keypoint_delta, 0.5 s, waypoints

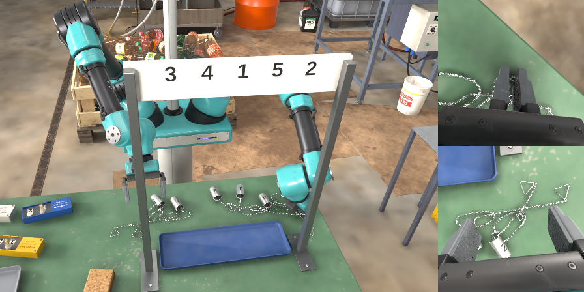R -182 821 845, 14 82 -55, -97 0 -25, 94. L 309 890 892, 38 86 34, 66 0 -75, 9. Camera 910, 3 60 80, 100 -4 0

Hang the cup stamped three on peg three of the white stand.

L501498499503500496498500503
